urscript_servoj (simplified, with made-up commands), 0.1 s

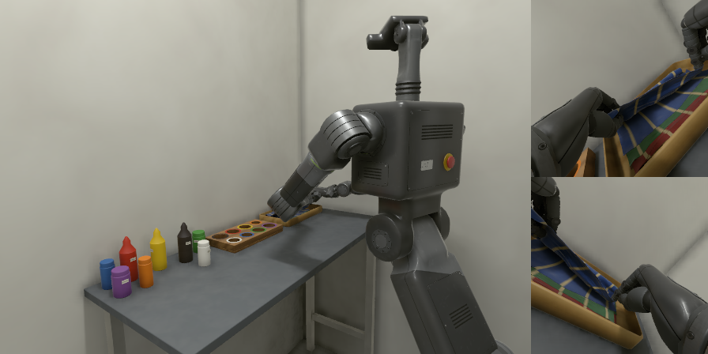R joints 40 30 -46 63 45 -9 2, 678 -213 49, 55 19 -81, 77 26 58, 0, tips 12 56 120, 21 43 123, 1 52 127, -13 47 122, -28 49 110. L joints 46 5 -67 63 -27 -50 83, 646 -20 54, 57 -3 -82, -82 3 -57, 0, tips 15 -53 119, 21 -58 126, 3 -52 124, -13 -49 122, -27 -51 109. Torso joints 391. Base. Camera -572 827 448, 84 -53 -16, -54 -84 -3
right: servoj([0.6962, 0.5174, -0.7974, 1.0910, 0.7805, -0.1493, 0.0415])
right: rq_move(255)
right: set_thumb([0.012, 0.056, 0.120])
right: set_index([0.021, 0.043, 0.123])
right: set_middle([0.001, 0.052, 0.127])
right: set_ring([-0.013, 0.047, 0.122])
right: set_little([-0.028, 0.049, 0.110])
left: servoj([0.8100, 0.0828, -1.1708, 1.1061, -0.4732, -0.8702, 1.4426])
left: rq_move(255)
left: set_thumb([0.015, -0.053, 0.119])
left: set_index([0.021, -0.058, 0.126])
left: set_middle([0.003, -0.052, 0.124])
left: set_ring([-0.013, -0.049, 0.122])
left: set_little([-0.027, -0.051, 0.109])
set_torso([0.391])
set_base([0.000, 0.000, 0.0000])

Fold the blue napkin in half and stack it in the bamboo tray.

right: servoj([0.7043, 0.5323, -0.8054, 1.1027, 0.7872, -0.1874, 0.0464])
right: set_thumb([0.016, 0.052, 0.122])
right: set_index([0.020, 0.045, 0.123])
right: set_middle([0.004, 0.048, 0.124])
right: set_ring([-0.013, 0.051, 0.122])
right: set_little([-0.028, 0.053, 0.110])
left: servoj([0.8087, 0.1002, -1.1667, 1.1403, -0.4229, -0.8893, 1.3988])
left: set_thumb([0.016, -0.046, 0.122])
left: set_index([0.020, -0.051, 0.124])
left: set_middle([0.003, -0.054, 0.125])
left: set_ring([-0.013, -0.056, 0.122])
left: set_little([-0.027, -0.056, 0.109])
set_base([0.000, 0.000, 0.0002])
